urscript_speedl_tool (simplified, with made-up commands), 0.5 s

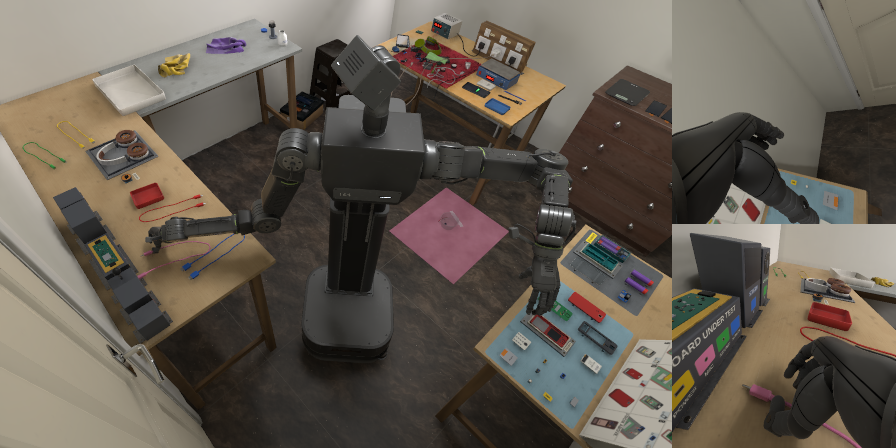R -618 1184 809, -44 86 -26, -51 0 86, 14, tips 14 21 91, 14 58 91, 6 37 62, -8 34 55, -18 32 50. L 514 870 476, 0 100 0, 6 0 100, 81, tips 13 10 103, 18 -89 104, 3 -90 105, -11 -90 102, -24 -88 86. Base. Camera 1213, 3 79 62, 100 -4 0

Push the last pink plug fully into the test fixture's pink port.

right: speedl(in_tool([-0.007, 0.000, 0.062, 0.01, 0.00, -0.01]), a=5)
right: rq_move(210)
right: set_thumb([0.000, 0.000, 0.000])
right: set_index([0.000, 0.000, 0.000])
right: set_middle([0.000, 0.000, 0.000])
right: set_ring([0.000, 0.000, 0.000])
right: set_little([0.000, 0.000, 0.000])
left: speedl(in_tool([0.001, -0.001, 0.000, 0.00, 0.00, 0.00]), a=5)
left: rq_move(0)
left: set_thumb([0.000, 0.000, 0.000])
left: set_index([0.000, 0.000, 0.000])
left: set_middle([0.000, 0.000, 0.000])
left: set_ring([0.000, 0.000, 0.000])
left: set_little([0.000, 0.000, 0.000])
set_base([0.000, 0.000, 0.000])
